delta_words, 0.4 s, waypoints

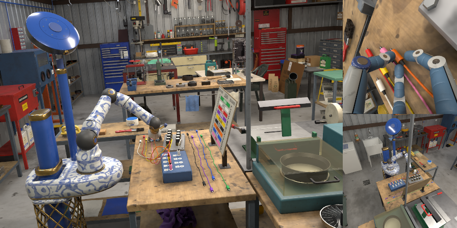R -170 766 2082, -10 68 73, 7 73 -68, 19, tips 0 -17 147, 16 8 146, -15 7 146. Base. Camera 1685, -2 27 96, 100 7 0

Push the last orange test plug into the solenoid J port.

R down 5 away 1 tipaway 0 open 2t500500499i500503501m500504501 B500500500
